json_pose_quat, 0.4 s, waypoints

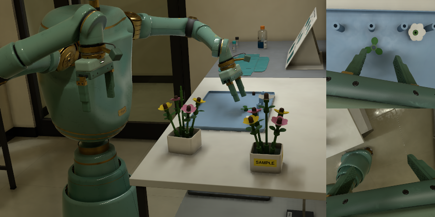R 361 -440 1083, 0 0 -100, 0 -100 0, 110. L 535 288 871, 37 -4 -93, -10 -99 0, 58. Base. Camera 1047 -1427 1457, -42 84 -33, 90 42 -8
{"right": {"position": [0.361, -0.440, 1.083], "rotation": [0.001, 1.000, 0.001, 0.000], "gripper": 0.110}, "left": {"position": [0.535, 0.288, 0.871], "rotation": [0.011, 0.981, -0.051, 0.188], "gripper": 0.058}, "base": [0.000, 0.000, 0.000]}

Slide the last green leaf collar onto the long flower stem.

{"right": {"position": [0.361, -0.441, 1.083]}, "left": {"position": [0.541, 0.303, 0.847], "rotation": [0.008, 0.984, -0.013, 0.179]}}
